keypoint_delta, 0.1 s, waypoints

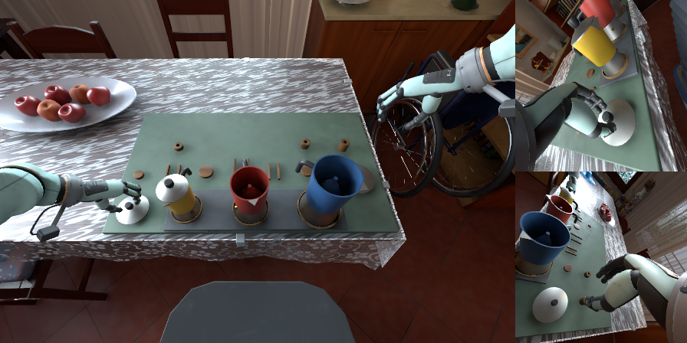R 277 321 317, 0 100 -1, -87 0 49, 37, tips 13 14 104, 18 65 105, 3 64 105. L -321 506 214, 0 100 -1, -82 0 -58, 29, tips 13 -19 104, 17 -59 105, 3 -60 105. Head 0 49. Camera 1319, 0 85 52, 100 0 0

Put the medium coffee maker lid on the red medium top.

R500500500504500498496500502t500500500i500500500m500500500 L500503500505499504495499496t500497500i500502500m500500500
